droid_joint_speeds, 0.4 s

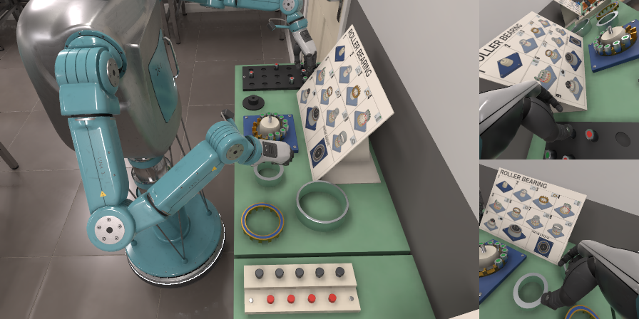R joints 6 42 -5 129 46 -72 41, 419 -225 976, 0 42 -91, 100 0 0, 42, tips 15 7 124, 15 86 125, 7 44 74. L joints 58 42 -53 75 83 -61 -36, 563 245 933, 0 0 -100, -58 81 0, 19, tips 15 -23 124, 16 -71 126, 6 -43 74. Torso joints 365. Base. Camera 357 -808 1637, -3 67 -75, 100 0 -4

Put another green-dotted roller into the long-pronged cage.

[0.00, 0.00, 0.00, 0.00, 0.00, 0.00, 0.00, 0.56, 0.000, 0.000, 0.000, 0.000, 0.000, 0.000, 0.000, 0.000, 0.000, -0.02, -0.08, 0.03, -0.28, 0.02, 0.07, -0.14, 0.80, 0.000, 0.000, 0.000, 0.000, 0.000, 0.000, 0.000, 0.000, 0.000, 0.000, 0.000, 0.000, 0.000]
